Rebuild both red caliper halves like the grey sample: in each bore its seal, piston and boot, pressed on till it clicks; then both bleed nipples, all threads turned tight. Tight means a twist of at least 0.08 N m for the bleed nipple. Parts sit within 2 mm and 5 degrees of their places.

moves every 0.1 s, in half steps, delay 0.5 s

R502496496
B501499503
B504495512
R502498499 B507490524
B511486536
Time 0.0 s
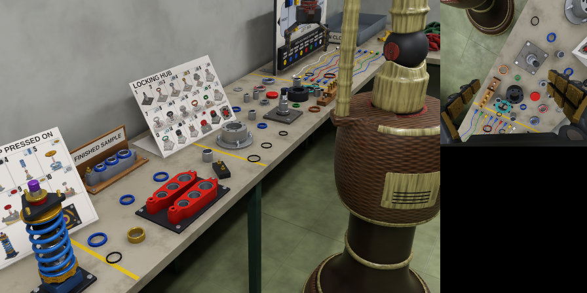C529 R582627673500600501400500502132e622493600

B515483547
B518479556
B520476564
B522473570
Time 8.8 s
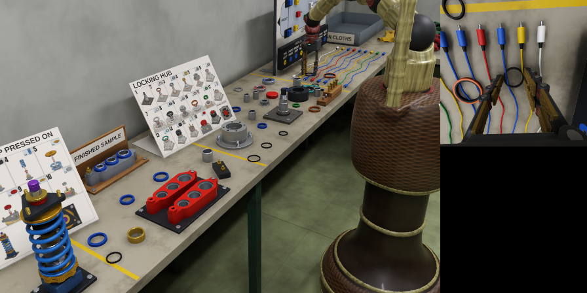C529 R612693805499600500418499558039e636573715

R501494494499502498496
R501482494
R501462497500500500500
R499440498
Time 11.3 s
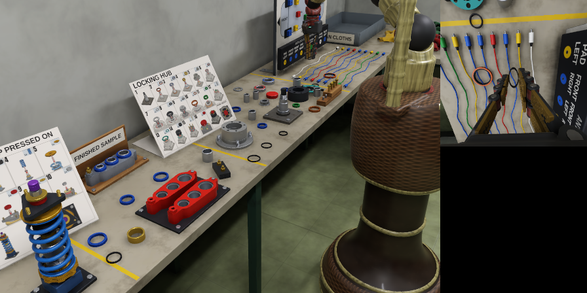C529 R612670805500600500419500558021e637559711

B484557500
B484556500
B486551500
B488542501
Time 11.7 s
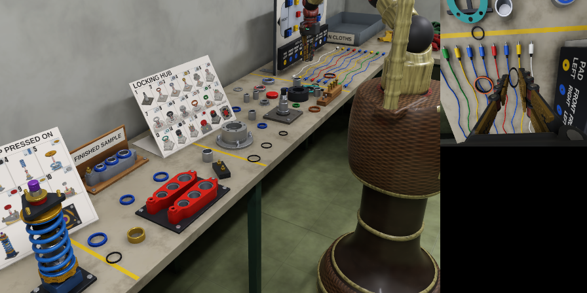C529 R604670794500600499419500558021e627557697

B491531501
B495518500
hold
hold
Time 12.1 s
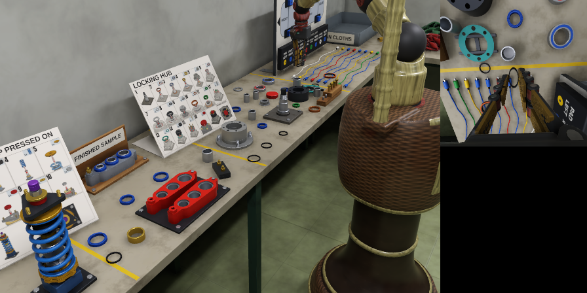C529 R590670773500600500419500558021e613559677

hold
hold
hold
hold
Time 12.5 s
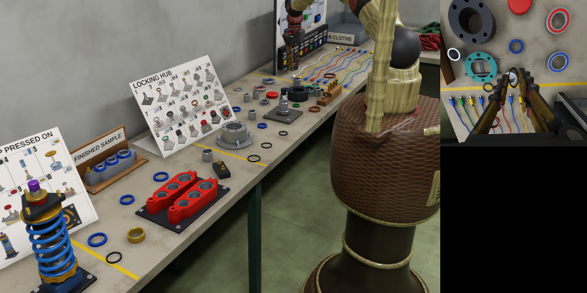C529 R583670763500600500419500558021e608559670

hold
hold
hold
hold
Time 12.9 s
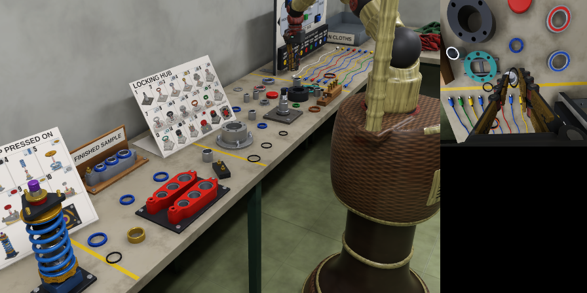C529 R584671764500600499419500558021e608559670

R495466489
R489440479
R473432453
R458448427
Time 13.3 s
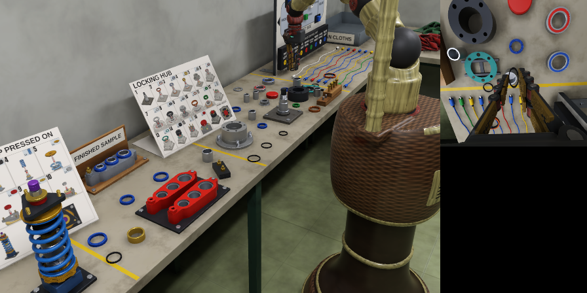C529 R583670764500600500419500558021e608559670

R446468413
R443486408
R443498408
R443496408
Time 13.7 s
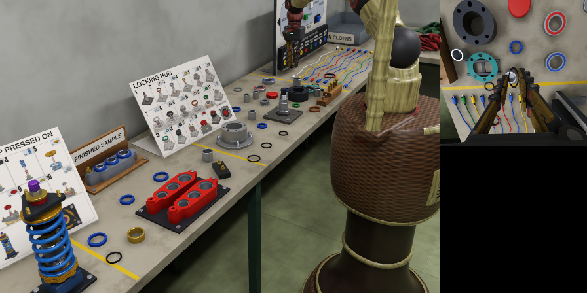C529 R582663761500600500419500558021e607549665

R444496405
R442496406
R442496406
R442496406
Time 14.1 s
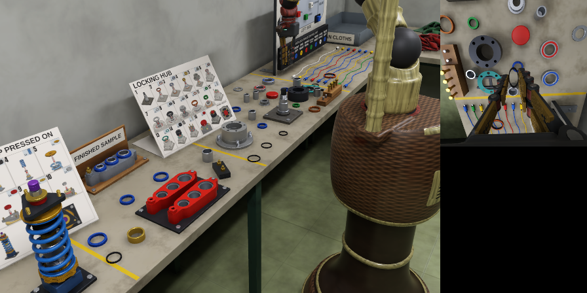C529 R570658742500600500419500558021e602535654

R443496408
R443496408
R445498407
R444496410
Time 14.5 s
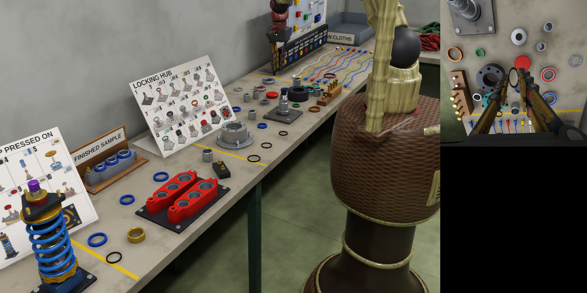C529 R557658723500600500419500558021e595527643

R446498409
R444496410500500500500
R446496409
R446498409
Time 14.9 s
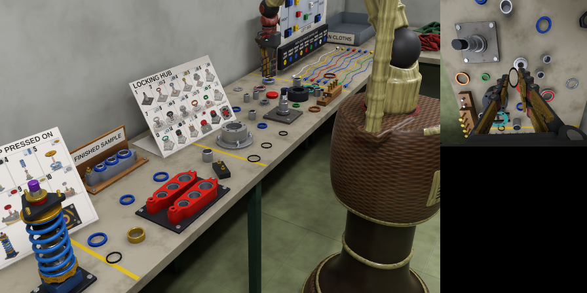C529 R544658703500600500419500558021e589521633

R449498407
R451496406
R456496405
R457496404
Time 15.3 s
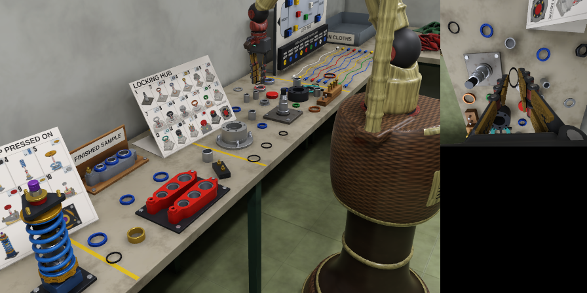C529 R531658683500600501419500558021e583518622

R461498402
R462496401
R469498400
R470496398
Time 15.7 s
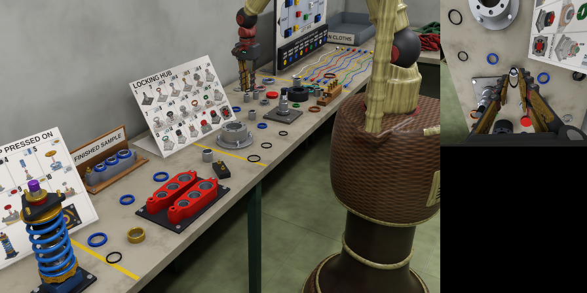C529 R520658662500600501419500558021e578515612

R473496399
R475498398
R476498397
R476496397
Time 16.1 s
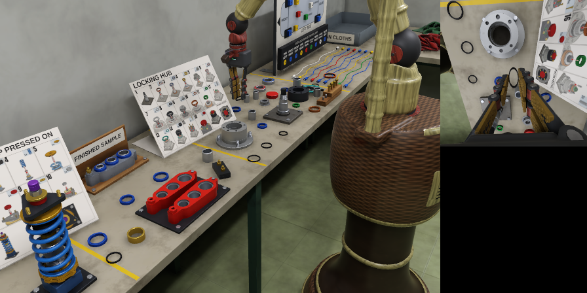C529 R510658640500600501419500558021e574513601

R476496397
R476496397
R475496398
R474498396
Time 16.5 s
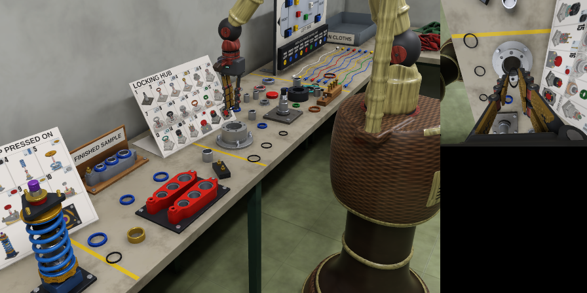C529 R504658618500600501419500558021e571512590

R474498396
R476496397
R476496397
R476498397
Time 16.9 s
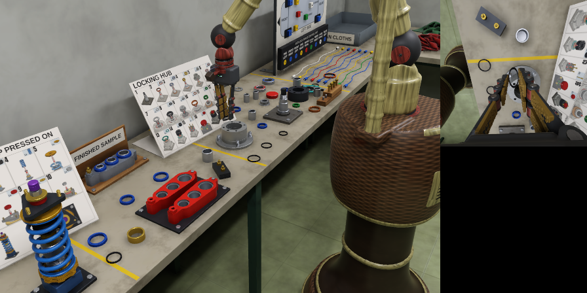C529 R498658595500600501419500558021e569512579

R475496398500500500500
R475496398
R474500396
R475506398
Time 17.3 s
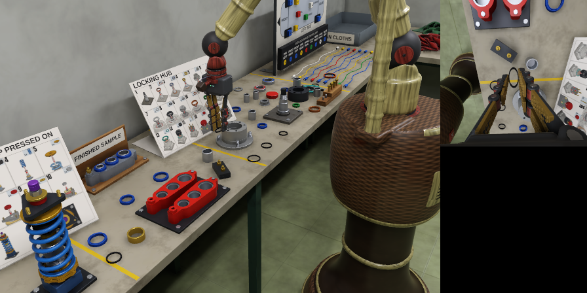C529 R492658572500600501419500558021e565514569

R479528409
R483552426
R492566456
R497564480
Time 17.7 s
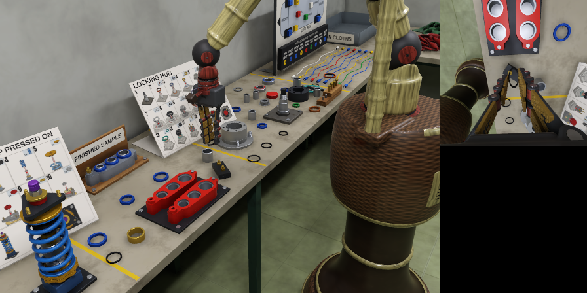C529 R486658549500600501419500558021e561517557

R503544498
R504520502
hold
hold
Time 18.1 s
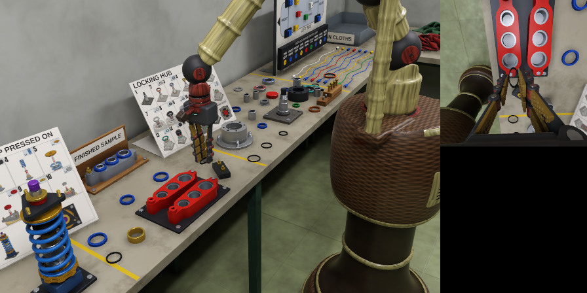C529 R481667531501600501418500558021e554526548

hold
hold
hold
R504498502
